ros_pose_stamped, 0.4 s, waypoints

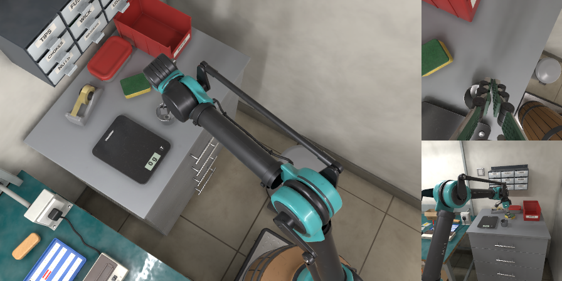R 922 -311 98, 5 -22 -97, -98 -19 0, 5. Camera 554 105 1199, 16 -29 -94, -85 -52 1
pose: {position: {x: 0.9224, y: -0.3108, z: 0.0978}, orientation: {x: 0.767, y: -0.632, z: 0.088, w: 0.070}}
gripper: {position: 0.0048}

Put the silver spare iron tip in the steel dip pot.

pose: {position: {x: 0.9366, y: -0.2680, z: 0.0869}, orientation: {x: 0.746, y: -0.660, z: 0.068, w: 0.060}}
gripper: {position: 0.0001}
